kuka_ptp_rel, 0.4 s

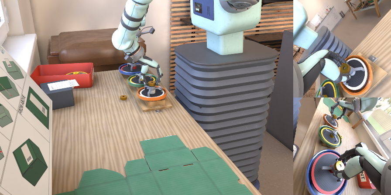R joints 37 84 -63 134 60 -38 29, 339 -220 89, 0 0 -100, 61 79 0, 29, tips 13 18 105, 21 60 106, 5 60 105. L joints 109 26 -130 94 -48 69 20, 346 90 90, 0 1 -100, 100 -7 0, 30, tips 12 -18 104, 21 -61 105, 4 -60 105. Torso joints 260. Base. Camera 671 1127 529, -25 -87 -42, -96 29 -2

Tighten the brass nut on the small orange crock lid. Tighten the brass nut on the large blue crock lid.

R: PTP_REL {A1 13.98, A2 -3.45, A3 -9.05, A4 -12.41, A5 55.08, A6 -9.72, A7 -71.65}
R: GRIP(37.8)
R: SET_thumb({thumb_x -0.1, thumb_y -0.3, thumb_z 0.0})
R: SET_index({index_x -1.0, index_y 0.0, index_z 0.0})
L: PTP_REL {A1 -3.14, A2 12.52, A3 0.61, A4 8.65, A5 15.38, A6 -22.80, A7 27.56}
L: GRIP(37.6)
L: SET_thumb({thumb_x 0.9, thumb_y -0.7, thumb_z 0.0})
L: SET_index({index_x -1.0, index_y -1.0, index_z -0.2})
L: SET_middle({middle_x 1.0, middle_y -0.7, middle_z 0.0})
